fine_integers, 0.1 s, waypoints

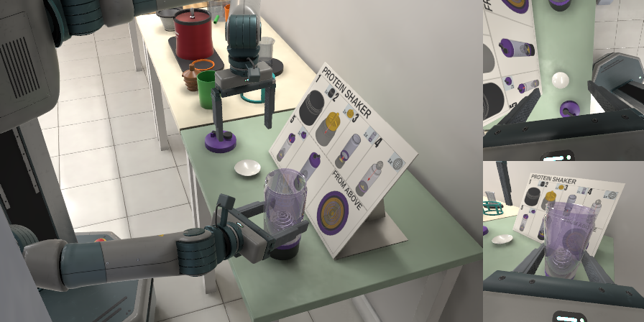R 692 288 98, 7 95 -30, 100 -7 0, 85. L 456 414 154, 0 0 -100, -41 -91 0, 122. Base. Camera 1112 -312 820, -53 58 -62, 74 67 -1
69160,28789,9756,-14925,-13857,-10946,8480,45606,41406,15396,-30690,6522,-40,12242,0,0,0

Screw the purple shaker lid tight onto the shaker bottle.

69139,28795,9733,-14958,-13926,-10931,7290,37475,45098,11296,-31323,2016,-10,12242,-11,-52,-11
